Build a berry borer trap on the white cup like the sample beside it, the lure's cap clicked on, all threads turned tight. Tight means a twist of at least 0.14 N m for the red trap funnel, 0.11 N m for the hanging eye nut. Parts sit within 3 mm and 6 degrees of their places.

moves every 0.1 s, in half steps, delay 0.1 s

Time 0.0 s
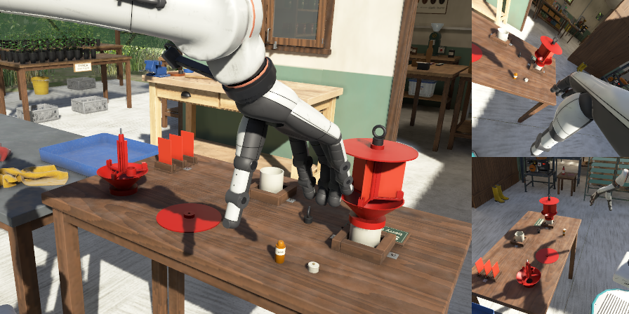C518 R518566400500600500578500563136t521485675i530648677m506649678r482650673l460647646e392499371

hold
Ri499500500m500498500
Ri497500500m500473498r500485502l500497502
Ri494500500m501437479r501441491l502469509
Ri493500499m502423446r502416458l509424494
Rm503445439r503430424l510414454
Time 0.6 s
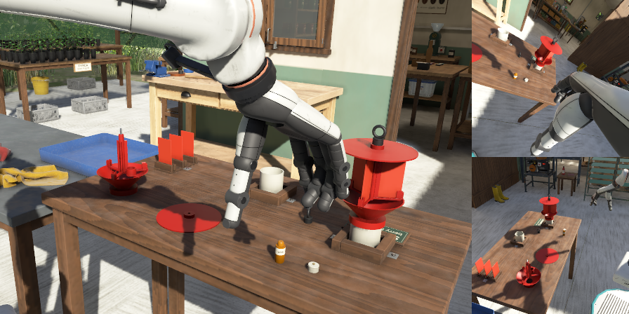C518 R518566400500600500578500563119t521485675i525648677m506600666r483608670l462626654e392499371

Rm502477457r501468434l507445436
Rr501494465l501486451
R500500500m500498491r501500492l500501482
Rm500500493r501500497l501500496
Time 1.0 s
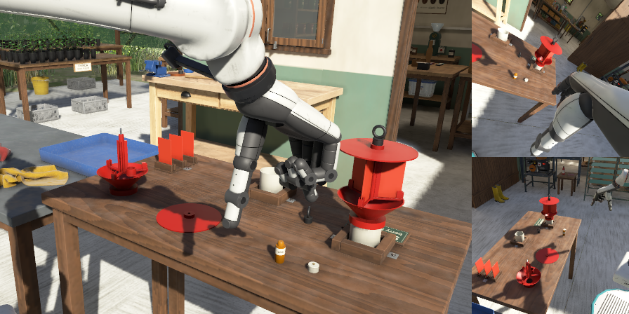C518 R518566400500600500578500563097t521484675i522643678m509562612r485557596l469555591e392499371

R500494500l501500497
R500484500l501500497e500484500
R499470498l501500497e500468500
R499456498l501500497e500460500
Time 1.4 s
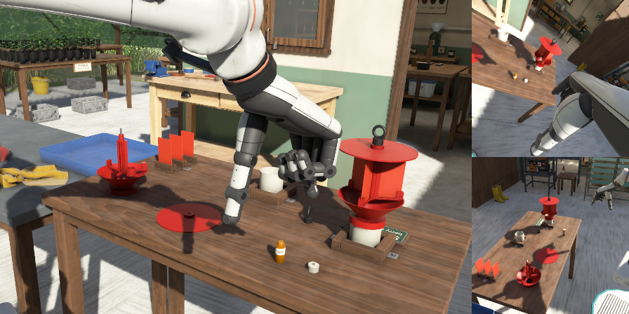C518 R518563400500600500578500563097t521484675i522643678m509562605r486557593l470555587e392497371

R498448501e500460500
R498452501l500501499e500460500
R500458500l500501499e500460500
R500462500e500460500
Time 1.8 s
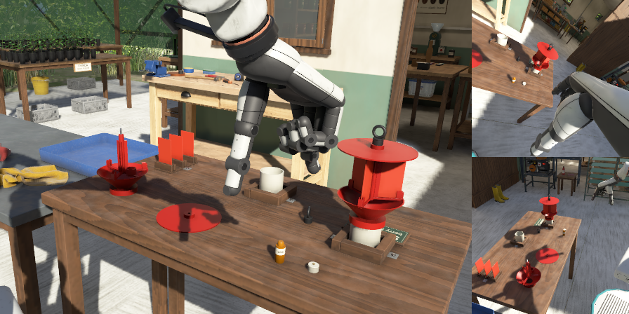C518 R518552400500600500578500563097t521484675i522643678m509562605r486557593l470555585e392486371

R500460500e500460500
R499460498e500458500
R499458498e500458500
R500458500e500458500
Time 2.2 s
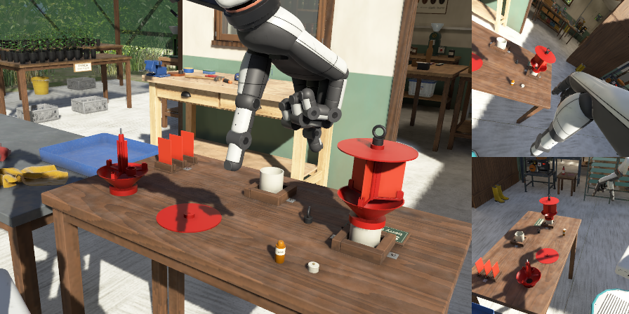C518 R518544400500600500578500563097t521484675i522643678m509562605r486557593l470556585e392480371

R500460500e500460500
R500470500e500460500
R499486498e500474500
hold
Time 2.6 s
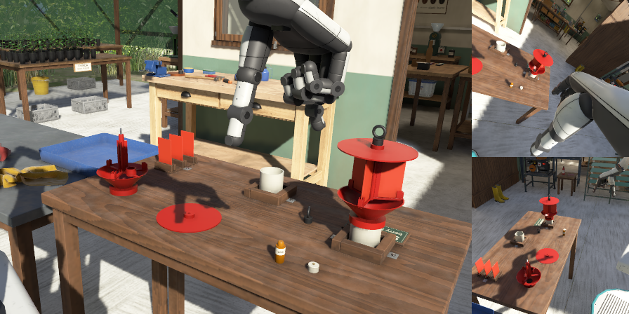C518 R518537400500600500578500563097t521484675i522643678m509562605r486557593l470556585e392471371

hold
hold
hold
hold
B504501500
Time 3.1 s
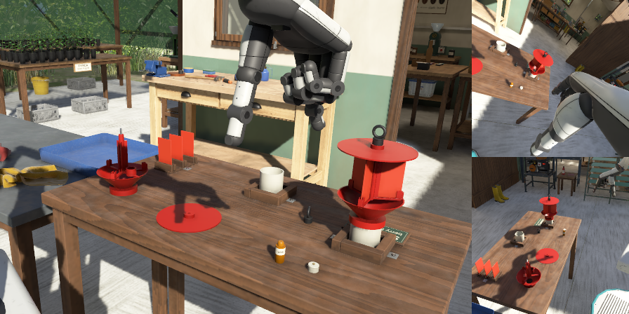C518 R518537400500600500578500563097t521484675i522643678m509562605r486557593l470556585e392469371

B513505500
B525509500
B536514500
B545517500
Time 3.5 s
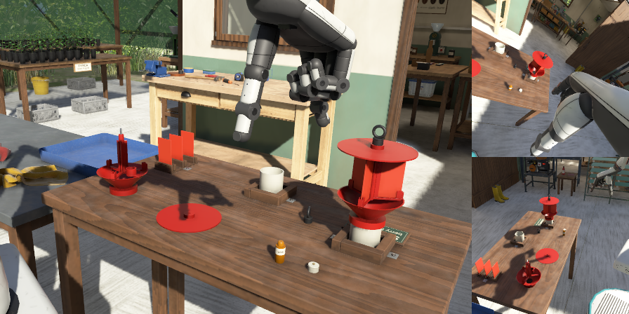C518 R522537406500600501578499563097t521484675i522643678m509562605r486557593l470556585e395470376

B552519500
B556521500
B559522500
B558521500
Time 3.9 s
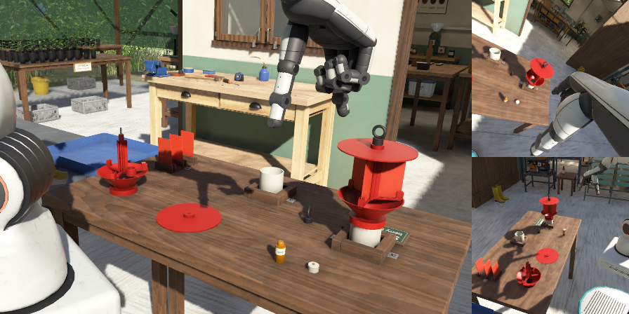C518 R537537431500600500578500563097t521484675i522643678m509562605r486557593l470556585e411469402

R500498500 B556520500
B550519500
B544517500
B534512500
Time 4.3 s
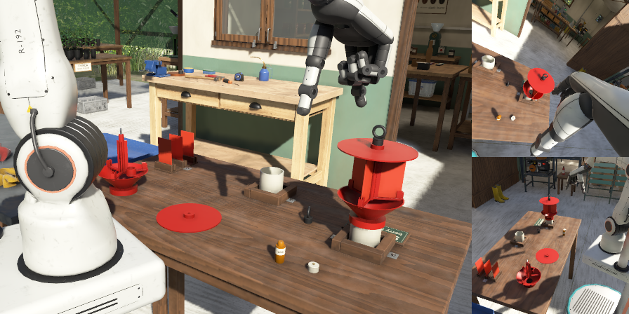C518 R548537450500600500578500563097t521484675i522643678m509562605r486557593l470556585e421469418

B523508500
B511504500
hold
hold
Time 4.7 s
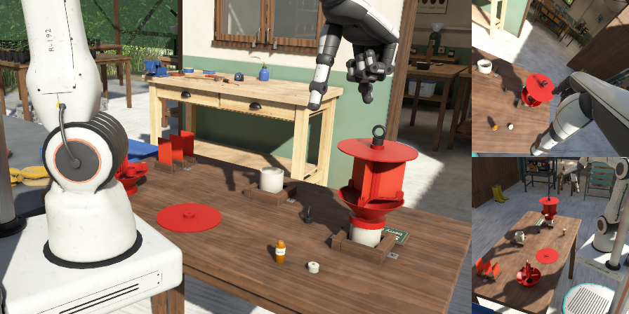C518 R553537458500600500578500563097t521484675i522643678m509562605r486557593l470556585e427469428

hold
hold
hold
hold
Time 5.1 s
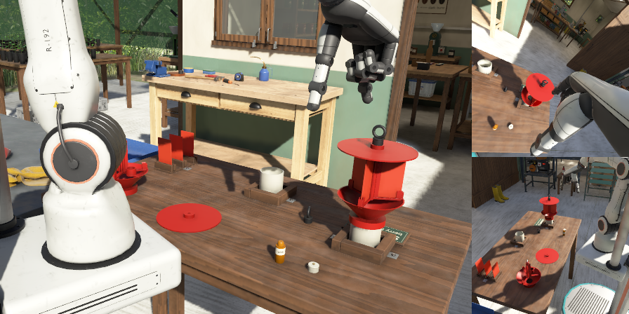C518 R553537457500600500578500563097t521484675i522643678m509562605r486557593l470556585e427469428

R497500503i500501500
R487504519500494500500t500506501i500496500
R472508541500486500500t500511501i500490500
R457512567500476500500t500514501i500488500
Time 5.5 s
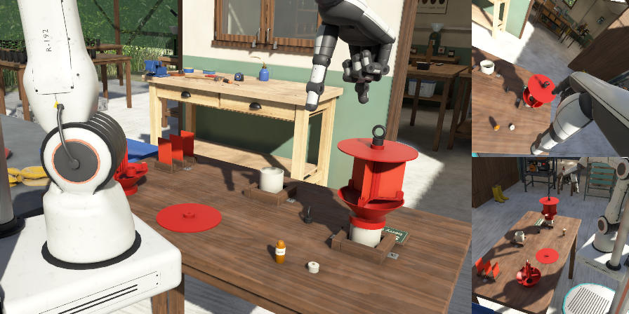C518 R550538462500600500575500566088t521490676i522638678m509562605r486557593l470556585e426470428

R448516584502470499500t500513500i500489499
R441520594502468499500t500512500i500488500
R438520597502466499500t500513500i500488500
R435520601503466501500t500513500i500487500
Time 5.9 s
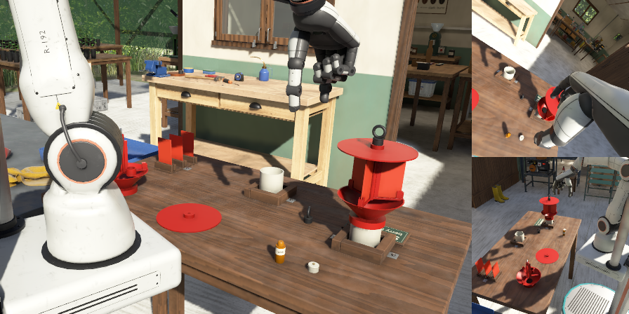C518 R539541479501600500559500581067t522505676i522624678m509562605r486557593l470556585e423470425

R436520598503466501500t500512500i500488500
R432522594504466500500t500511500i500488500
R429522591505466502500t500510500i500488500
R422520587505466502500t500510500i500495500
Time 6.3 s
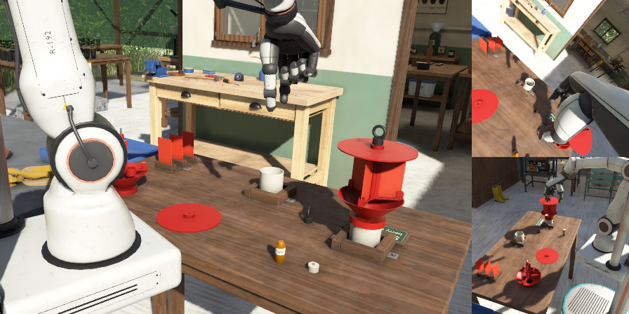C518 R524546500501600500537499593044t522520677i522608678m509562605r486557593l470556585e424470421

R417522585503464501500t500510500i499495500
R414520582504464500500t500501500i500496500
R415520579505466502500t501512498i501483497m500500497r500501498l500500498
R414520577503466503500t500502500i500498500m500500501r500500501l501500500
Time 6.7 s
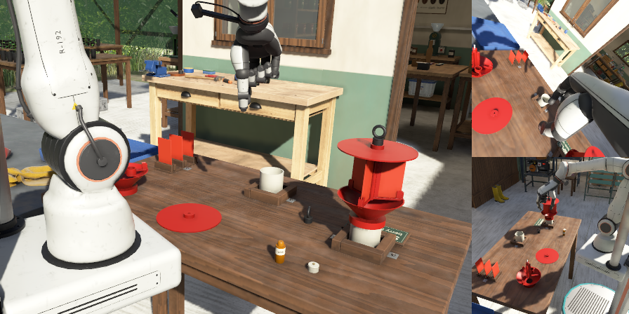C518 R503551521501600501507499600029t522530676i522598678m509562604r486557593l470556584e429470419

R413522576503464503500t500509499i500493499m500500499r500501500l501500499
R413522576505464502500t500498501i499507501m500500502r500500501l500500501
R411520576506466504500t500498501l500500501
R411520575504466505500i499505501r500500501
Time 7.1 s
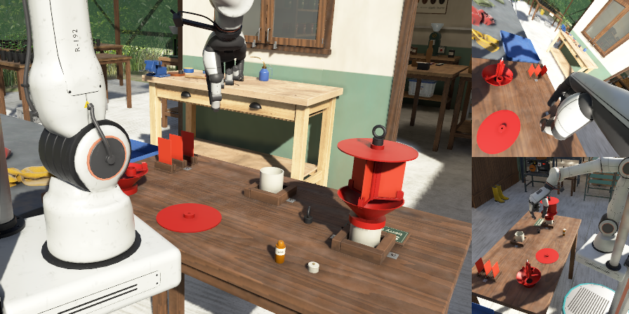C518 R484556538500600502480498598025t522534676i522599678m509562605r486557593l470556584e436469424

R407522572503464503500
R405520566503464503500
R402520561503466503500
R398520556503466503500
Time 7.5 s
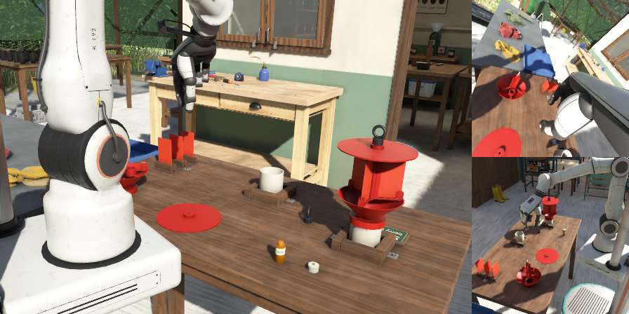C518 R465561551500600502458498591028t522532677i522601678m509562605r486557594l470556585e441469431

R396518551504466505500
R395518549504466505500
R397520550503468503500
R401518548503470503500
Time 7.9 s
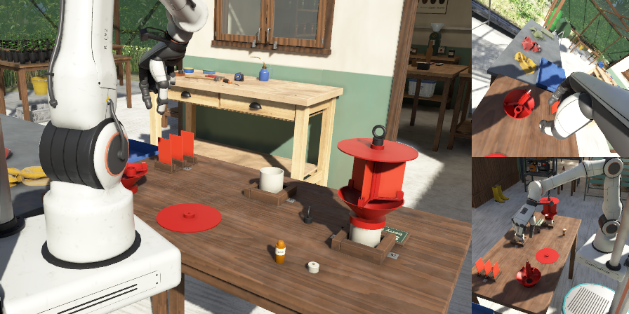C518 R439566564498600502433497575028t522532677i522601678m509562605r486557594l470556585e444470446

R411516541504472505500
R434512529504478505500
R458508519503486503500
R478502510
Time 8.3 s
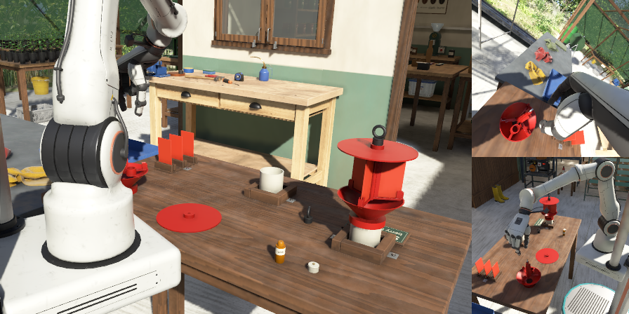C518 R425569571497600503422496563028t522532677i522601678m509562605r486557594l470556585e444472454

hold
R500498500501500502500
hold
hold
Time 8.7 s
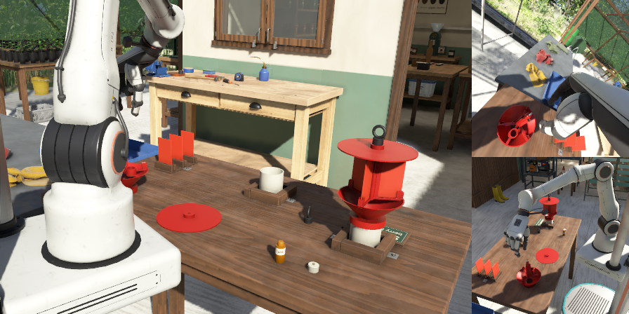C518 R423569572496600503421495562028t522532677i522601678m509562605r486557594l470556585e443473456

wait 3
R500496496
R501496493
hold
R501498497
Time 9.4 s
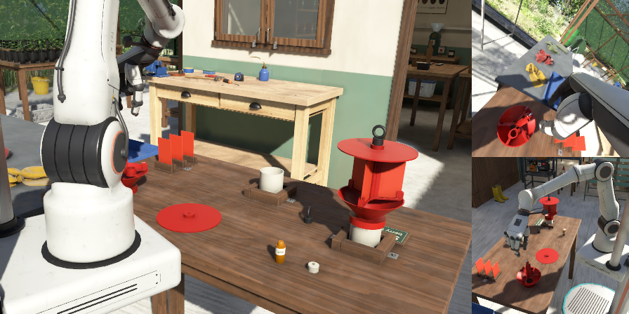C518 R423569572496600503421495562028t522532677i522601678m509562605r486557594l470556585e443473456

hold
hold
R490516483
R480538470501498502500
R478560470
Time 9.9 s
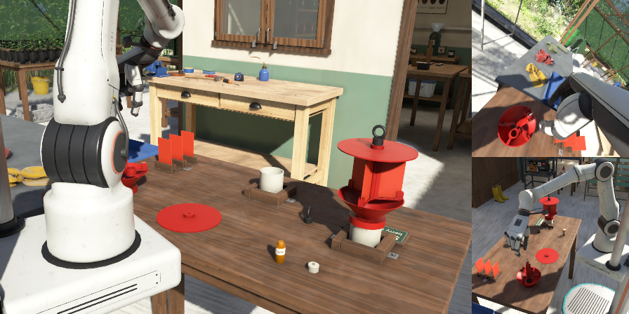C518 R422570571496600503421495562028t522532677i522601678m509562605r486557594l470556585e443473455

R484572479
R493574488
R499564494
R503546497
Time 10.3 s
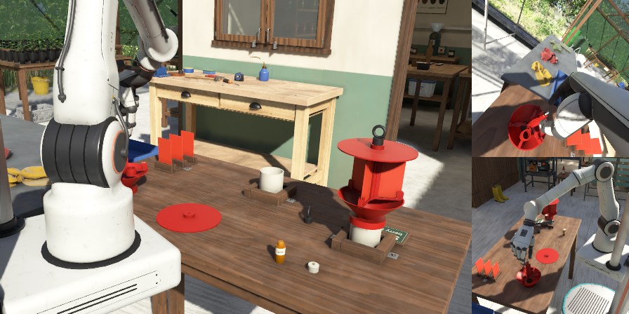C518 R418586566496600503421495561028t522532677i522601678m509562605r486557594l470556585e443473458

R501530497
R501514497
R501504497
hold
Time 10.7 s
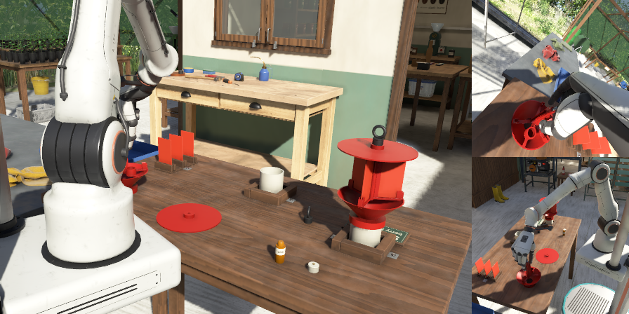C518 R419593566495600503421495561028t522532677i522601678m509562605r486557594l470556585e443475461

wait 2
Rt500508500i500494500
Rt500513500i500488500
Rt499514500i500487500
Rt500508500i501490500
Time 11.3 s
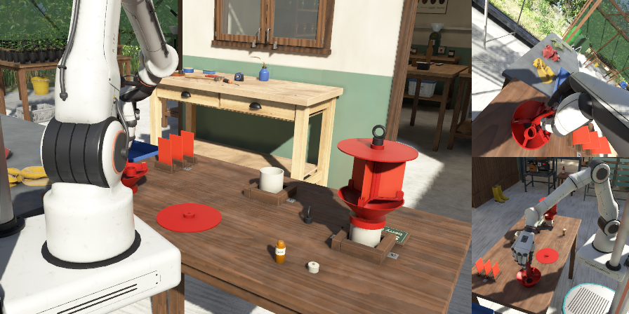C518 R419593566496600503421494561015t522541677i522593679m509562605r486557594l470556585e443475461

Rt500510497i501490497m500500498r500500498l500500498
Rt502520493i503479493m500500496r500500496l501500496
Rt503529489i505472489m500500495r500500496
Rt503531488i505471488m500500495r500500496l501501496
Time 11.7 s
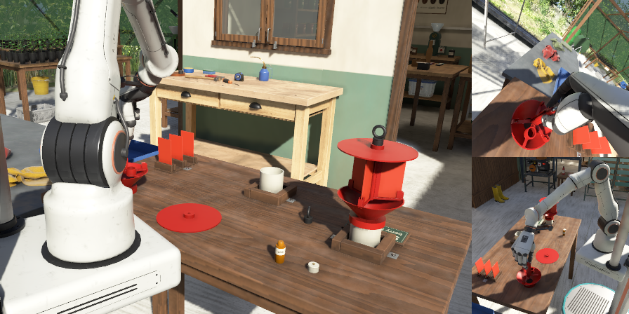C518 R419594566496600503421494561006t521547676i522586678m509562603r486557591l470556582e443475461

R499488498t503532487i505469486m500500495r500500496l501501496
R499470498t504533487i505468486m500500496r500500496
R517452499500504500500i506468486m500500496r500501496l500501497
R548444500500514500500t504535486i506467486m500500496r500501496l500501497
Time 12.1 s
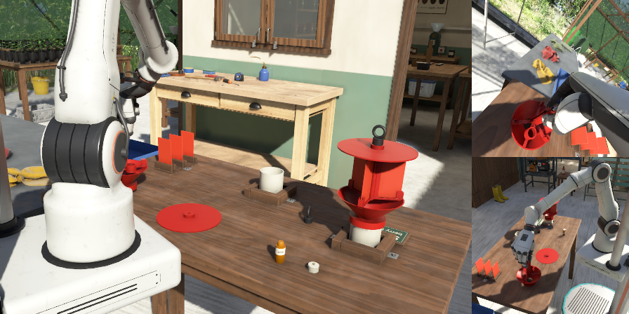C518 R419590566496600503421494561005t521548676i522586677m509562597r486557586l470557578e443474460

R578448503500524500500i506467485m500500496r500501496l500501497
R597454503500530500500i505467486m500500496r499501496l500501497
R609458504500534500500t506533487m500501496l500501497
R613458503499536498500i503468486r499502498l500501498
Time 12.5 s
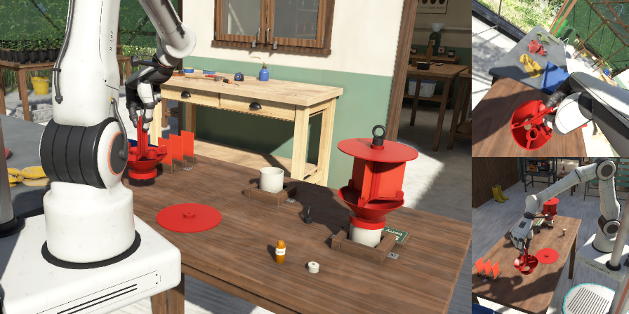C518 R440578567496600505437493577005t520548676i522586677m509563591r486558581l469559573e446472451

R611458503499534498500t507532487i506469487m500502498
R612458505499534498500t506531488i506470488r500502499
R612464505499536498500
R614468504499536498500
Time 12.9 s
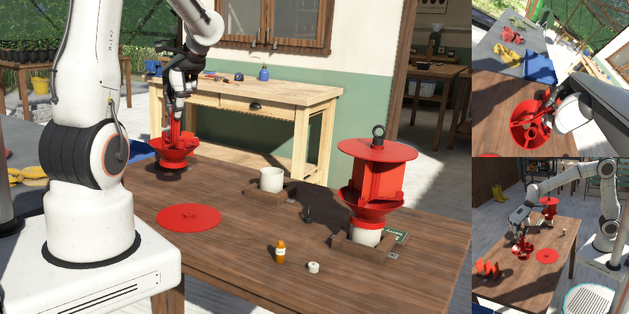C518 R462570569496600505457494590006t521548676i527586678m509564589r486560580l469559572e447471448

R616474505501536497500
R616482505500536496500
R615490504498536496500t506529489i499471487
R618494505499536498500
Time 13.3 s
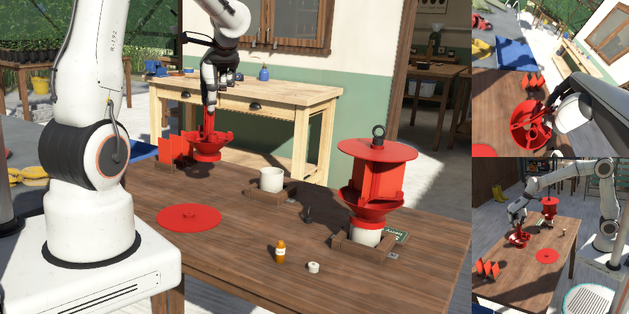C518 R487566571498600505483494598006t521548676i529586678m509564589r486560580l469559572e451472449

R621498506501538497500t507529489
R618500505501538497500t507531488
R618498505500538496500i503470487
R619498506500538496500t505532487
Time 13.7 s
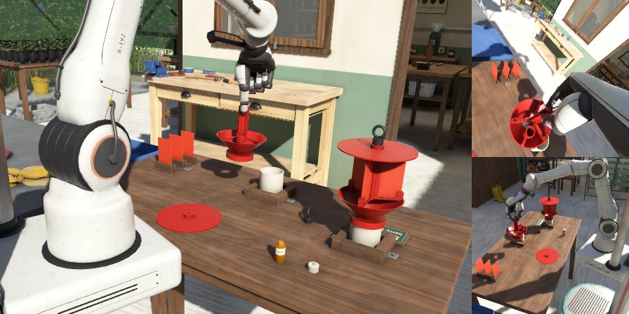C518 R513565572499600505511495599006t524548676i524586678m509564589r486560580l469559572e457474453

R616498505501536497500
R618498505503536497500
R614498504502536495500
R605498506500534496500t503533487
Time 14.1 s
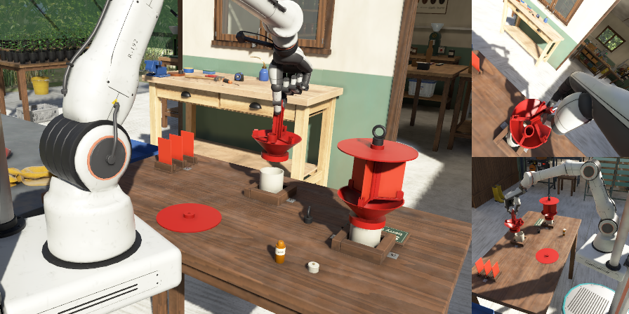C518 R539566574500600505538495592006t525548676i522586677m509564589r486560580l469559572e466478460

R586496506500528496500i506469487
R561498504500520496500t502533487
R535498500501512497500
R514498498
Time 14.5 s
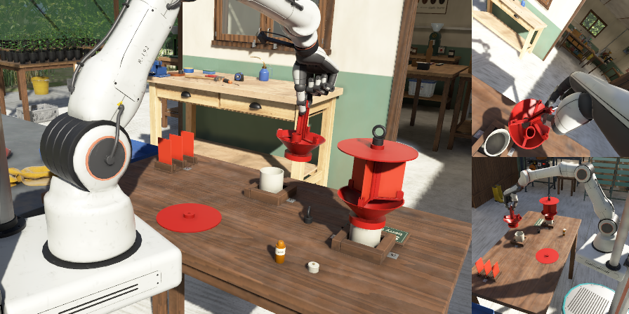C518 R556566575502600504554495584006t523548676i529586678m509564589r486560580l469559572e473483465

R504498498501502497500
Rt507531488i498468486
hold
hold
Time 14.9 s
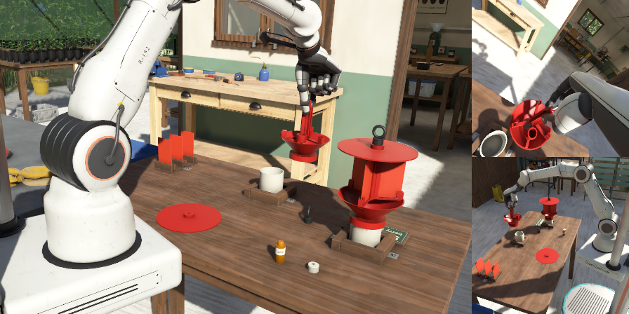C518 R557566575503600505555495583006t522548676i523586677m509564589r486560580l469559572e474484466

Ri505471488
hold
hold
hold
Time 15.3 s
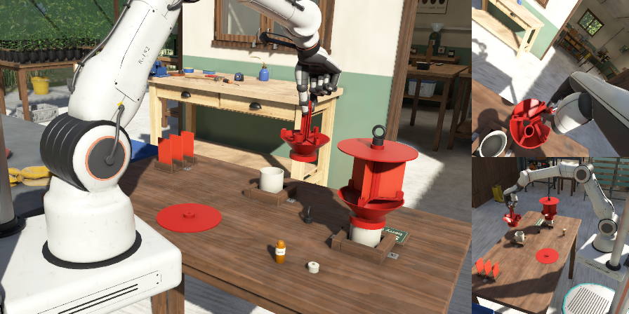C518 R557566575503600505555494583006t525548676i522586677m509564589r486560580l469559572e473484466

R479498492499498498500
R459500486497498499500
R436500480495498498500
R426502476495496498500t503532487i506470487
